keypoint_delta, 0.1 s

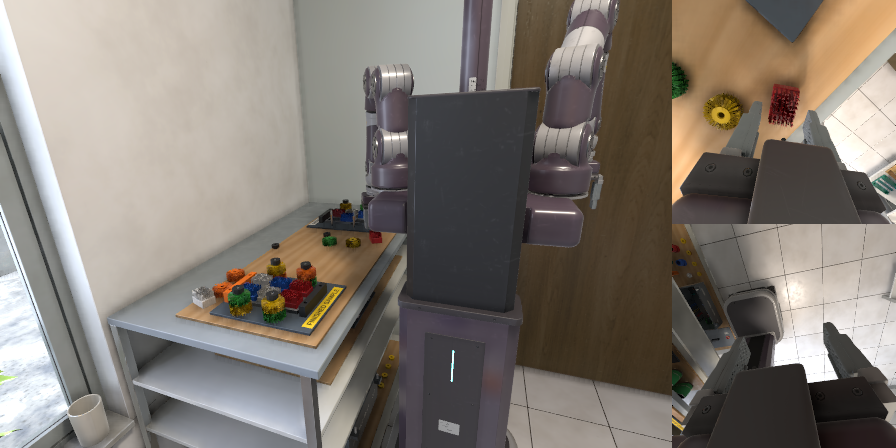R 675 303 1003, 0 100 0, 93 0 -38, 94. L 123 418 1244, -1 99 13, 99 0 10, 54. Base. Camera 494, -2 31 95, 100 5 0

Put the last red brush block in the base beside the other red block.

R500500500 L501501500500501500500501500 B500500500
